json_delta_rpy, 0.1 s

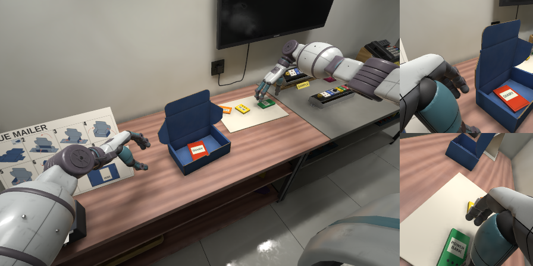R 874 -387 72, 0 2 -100, -5 100 2, 104, tips 21 -4 153, 30 120 155, 6 120 155. L 665 350 162, -1 -52 -85, -94 30 -17, 70, tips 22 -13 153, 30 -103 154, 6 -103 154. Base. Camera 165 333 697, 67 -27 -69, -41 -91 -4

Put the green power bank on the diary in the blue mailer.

{"right": {"grip": 0.92}}
